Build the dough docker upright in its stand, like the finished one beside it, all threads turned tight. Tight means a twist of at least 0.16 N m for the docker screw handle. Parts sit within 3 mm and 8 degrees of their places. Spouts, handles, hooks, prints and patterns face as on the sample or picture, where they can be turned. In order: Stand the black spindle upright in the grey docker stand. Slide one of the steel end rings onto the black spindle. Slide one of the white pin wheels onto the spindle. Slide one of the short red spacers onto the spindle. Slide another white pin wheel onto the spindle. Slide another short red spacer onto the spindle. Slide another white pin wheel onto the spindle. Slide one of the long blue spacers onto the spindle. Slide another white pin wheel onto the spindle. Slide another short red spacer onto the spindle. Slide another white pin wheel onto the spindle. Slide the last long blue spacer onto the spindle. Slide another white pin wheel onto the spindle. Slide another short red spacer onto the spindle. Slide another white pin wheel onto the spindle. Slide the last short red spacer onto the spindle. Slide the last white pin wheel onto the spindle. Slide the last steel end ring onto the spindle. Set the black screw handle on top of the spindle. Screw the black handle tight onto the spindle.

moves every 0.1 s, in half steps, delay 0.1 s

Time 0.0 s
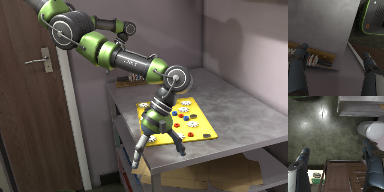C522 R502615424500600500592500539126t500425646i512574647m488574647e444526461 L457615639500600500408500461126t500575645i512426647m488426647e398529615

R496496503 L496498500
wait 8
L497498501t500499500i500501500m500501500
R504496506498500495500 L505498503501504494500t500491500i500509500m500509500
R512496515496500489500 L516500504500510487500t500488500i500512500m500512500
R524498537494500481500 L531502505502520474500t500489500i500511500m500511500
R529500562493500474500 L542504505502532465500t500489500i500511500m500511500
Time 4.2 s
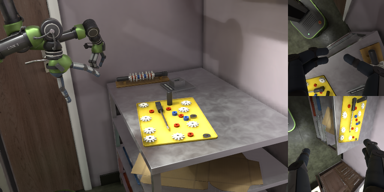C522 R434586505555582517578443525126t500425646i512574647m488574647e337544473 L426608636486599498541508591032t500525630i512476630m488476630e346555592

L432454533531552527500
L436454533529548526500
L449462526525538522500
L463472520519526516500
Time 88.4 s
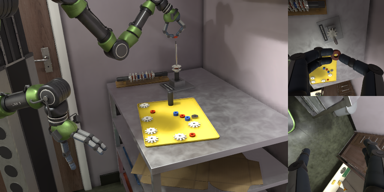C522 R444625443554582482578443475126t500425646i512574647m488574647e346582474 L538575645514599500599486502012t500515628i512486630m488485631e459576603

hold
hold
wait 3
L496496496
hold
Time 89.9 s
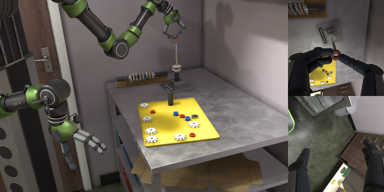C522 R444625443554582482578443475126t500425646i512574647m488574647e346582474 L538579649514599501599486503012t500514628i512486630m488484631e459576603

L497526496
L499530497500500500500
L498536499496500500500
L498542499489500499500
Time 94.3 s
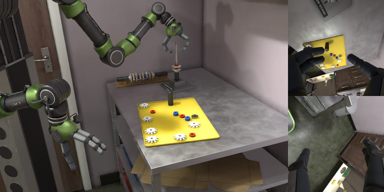C522 R444625443554582482578443475126t500425646i512574647m488574647e346582473 L537590615507596473598487482050t500534631i512467632m488467632e454582594

L491512354507522499500
L491522354507522499500
L490532356507520499500
L489540358509520500500
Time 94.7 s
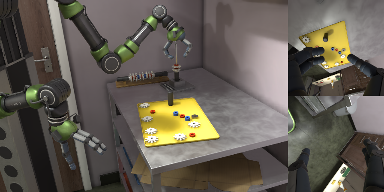C522 R444625443554582482578443475126t500425646i512574647m488574647e346582473 L536592592505597477595488470050t500534631i512467632m488467632e450586583

L487546361509520500500
L488552364510520498500
L487556366510522498500
L486562368510522498500
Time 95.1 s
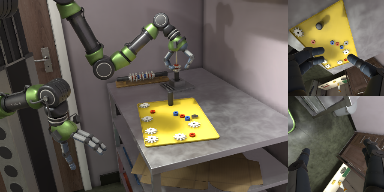C522 R444625443554582482578443474126t500425646i512574647m488574647e346582473 L534600570502598482591490459050t500534631i512467632m488467632e445590574

L484566371509520500500
L483570373509520500500
L482572375507520499500
L482576377507520499500
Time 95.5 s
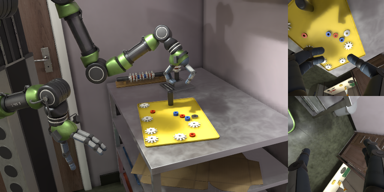C522 R444625443554582482578443474126t500425646i512574647m488574647e346582473 L532612546500599489585494447050t500534631i512467632m488467632e438592566

L481578378508520497500
L480582380510520498500
L478586384510522498500
L477588385510522498500
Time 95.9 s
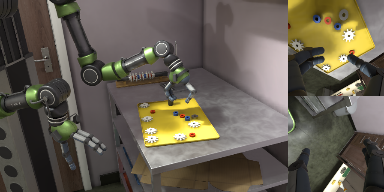C522 R444625443554582482578443474126t500425646i512574647m488574647e346582473 L529626527500600494578497438050t500534631i512467632m488467632e435592562

L478588393507520499500
L478584402507518499500
L481570419505516498500
L484552438505512498500
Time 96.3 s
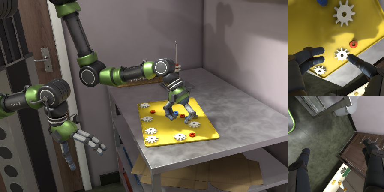C522 R444625443554582482578443474126t500425646i512574647m488574647e346582473 L526639511499600499571500430050t500534631i512467632m488467632e435592558

L488532461
hold
hold
hold
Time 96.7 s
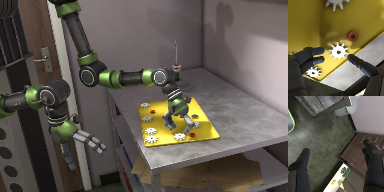C522 R444625443554582482578443474126t500425646i512574647m488574647e346582474 L525644506500600501569500427050t500534631i512467632m488467632e436592557

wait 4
L498500504
L500500504
hold
hold
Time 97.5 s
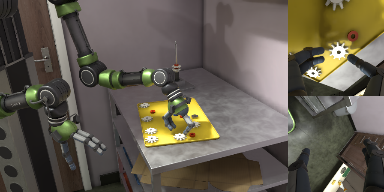C522 R444625443554582482578443474126t500425646i512574647m488574647e346582474 L525644506500600500569500427050t500534631i512467632m488467632e436592557

hold
hold
L504506497
L506514496
L507522495
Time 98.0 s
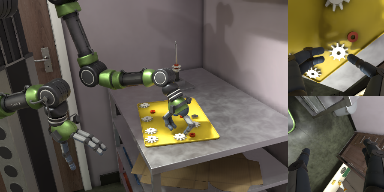C522 R444625443554582482578443474126t500425646i512574647m488574647e346582474 L526645506500600500569500427050t500534631i512467632m488467632e436592557

L504526496
L501526498
L500522500
L499516502t500497499i500502499m500502499
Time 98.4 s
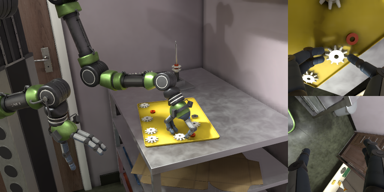C522 R444625443554582482578443474126t500425646i512574647m488574647e346582474 L527649505500600500569500427050t500534631i512467632m488467632e437591556

L499510502t500497498i500503498m500503498
L500506500t500489499i500512499m500511499
L497504501t500489499i500511499m500511499
L497504501t500488500i500512500m500512500
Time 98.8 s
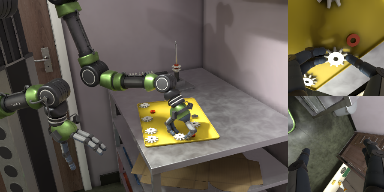C522 R444625443554582482578443474126t500425646i512574647m488574647e346582474 L527650505500600500569500427036t500527630i512474631m488474631e437591556

Lt500500499i500500499m500499499
Lt500499498i500501498m500499499
Lm500499498
Lt500495498i500505498m500503499
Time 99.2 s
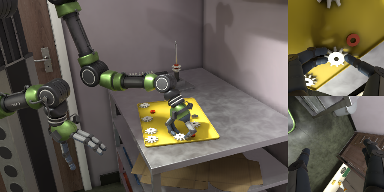C522 R444625443554582482578443474126t500425646i512574647m488574647e346582474 L527650505500600500569500427036t500527629i512474630m488475630e437591556

hold
L496500503
L497498501
L497492501
L497482501
L498470508500496500500
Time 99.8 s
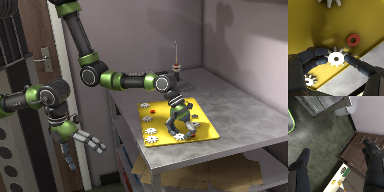C522 R444625443554582482578443474126t500425646i512574647m488574647e346582474 L527649505500600500569500427033t500526629i512475630m488476630e437591556

L500458518500494500500
L501442538500488500500t500496499
L503424562500484500500
L504410585500480500500
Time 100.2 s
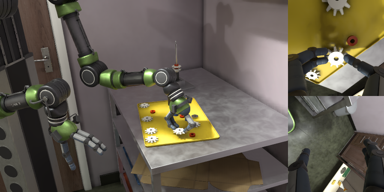C522 R444625443554582482578443474126t500425646i512574647m488574647e346582474 L527643509500600500572500430033t500525629i512475630m488476630e437592557

L507406602500478500500
L506408613500476500500t500495498i500505498m500503499
L507412620500474500500m500504499
L508416623500474500500t500494498i500506498
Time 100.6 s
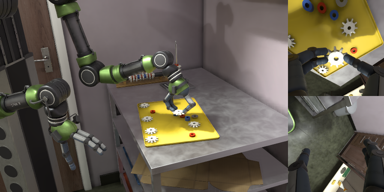C522 R444625443554582482578443474126t500425646i512574647m488574647e346582474 L528628525500600500580500440033t500525629i512475630m488476630e434592561

L509418625502474501500
L508422627502476501500
L507424629502476501500
L508426632502476501500
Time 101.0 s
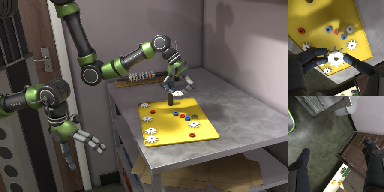C522 R444625443554582482578443474126t500425646i512574647m488574647e346582474 L530614547500600499588500453032t500525629i512475631m488476631e436592565

L508428632502474501500
L507430633502474501500
L507430633500476500500
L507432633500476500500
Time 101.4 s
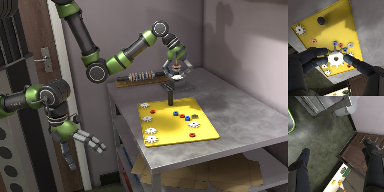C522 R444625443554582482578443474126t500425646i512574647m488574647e346582474 L531604566500600500593500464032t500525629i512475631m488476631e439591568

L506434635502476501500t500497499i500505498m500503499
L506436635502474501500
L508438636502474501500
L508440636502474501500
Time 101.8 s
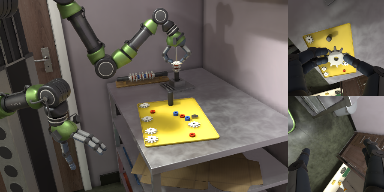C522 R444625443554582482578443474126t500425646i512574647m488574647e346582474 L533594587500600499597500478032t500525629i512475631m488476631e447589574

L507442638503476499500
L507444638503476499500
L508446640501476498500
L508448640500474500500
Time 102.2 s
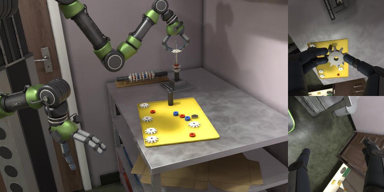C522 R444625443554582482578443475126t500425646i512574647m488574647e346582474 L535584613500600500600500493032t500525629i512475631m488476631e457583586

L508452640500474500500
L507458638502476501500
L506464631503478499500
L505472610503482499500
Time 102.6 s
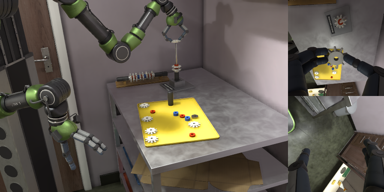C522 R444625443554582482578443475126t500425646i512574647m488574647e346582474 L536578632499600499600501505032t500525629i512475631m488476631e461578595

L502478581501486498500
L501486552501490498500
hold
hold
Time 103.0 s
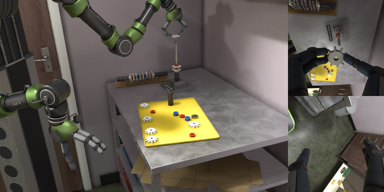C522 R444625443554582482578443475126t500425646i512574647m488574647e346582474 L537575646500600500599500513032t500525629i512475631m488476631e464572603

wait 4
L497496496
L496496496
hold
hold
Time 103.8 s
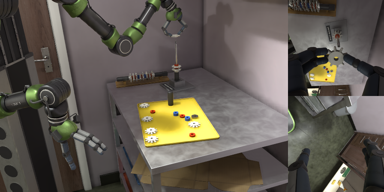C522 R444625443554582482578443475126t500425646i512574647m488574647e346582474 L537575646500600500599500514032t500525629i512475631m488476631e464572604

hold
L502506514
L504514529500502500500
L504522529
L502526519
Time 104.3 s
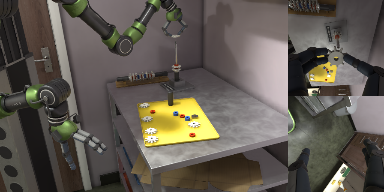C522 R444625443554582482578443475126t500425646i512574647m488574647e346582474 L538576649500600500599500513032t500525629i512475631m488476631e464571605

L499526506
L498526499
L497526496
L496530498
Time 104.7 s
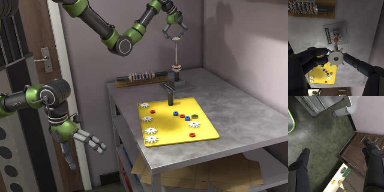C522 R444625443554582482578443475126t500425646i512574647m488574647e346582474 L538580650500600500599500513032t500525629i512475631m488476631e463572605

L498536499496500500500
L498542499491500500500
L497550501479500496500
L497556501467500495500
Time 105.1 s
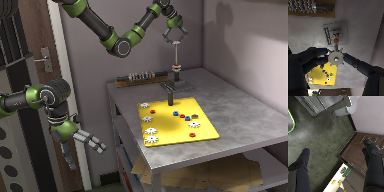C522 R444625443554582482578443475126t500425646i512574647m488574647e346582474 L538586650500600498599500513032t500525629i512475631m488476631e462574604

L496560500458500495500
L496562500454500493500
L496562500458500495500t500496499m500504498
L497564501464500495500t500495499
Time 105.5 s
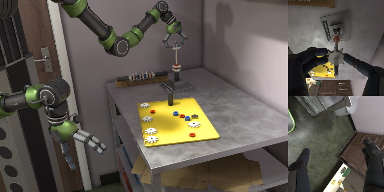C522 R444625443554582482578443475126t500425646i512574647m488574647e346582474 L538596650503597476599500512033t500525629i512475629m488476631e459573608

L498572499475500496500m500505497
L499584497t500494499i500505501
L499580497t500495499m500503499
L497566496t500498499i500504500m500498501
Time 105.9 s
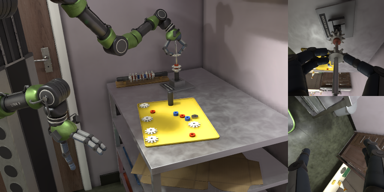C522 R444625443554582482578443475126t500425646i512574647m488574647e346582474 L538606650505593463599500512031t500525629i512474629m488479629e458573609

L497552496
L497540496t500498499i500504500m500499500
L499526497t500500499i500501501m500498501
Lt500505501i500497502m500494501
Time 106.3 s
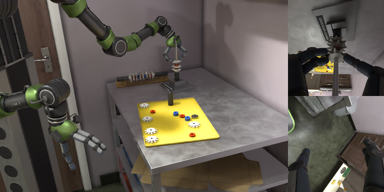C522 R444625443554582482578443475126t500425646i512574647m488574647e346582474 L538614650505593463599499512032t500525629i512474629m488477630e457574609

Lt500508501i500494501m500491501
Lt500508501i500493501
Lt500507501
Lt500503500i500498500
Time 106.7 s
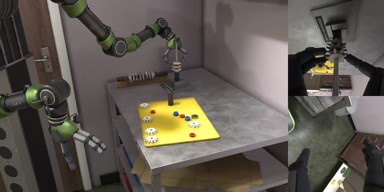C522 R444625443554582482578443475126t500425646i512574647m488574647e346582474 L538616650505593463599500512044t500531629i512470631m488470631e457574609

Lt500501500
Lt500499500m500499500
L498492499
L499480502
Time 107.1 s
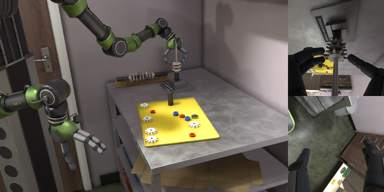C522 R444625443554582482578443475126t500425646i512574647m488574647e346582474 L538615650505593463599500512048t500534630i512468631m488468631e457574609

L496470516t500495500i500505500m500505500
L494464539t500495500
L491466558t500495500i500505500
L489468566t500495500i500505500m500505500
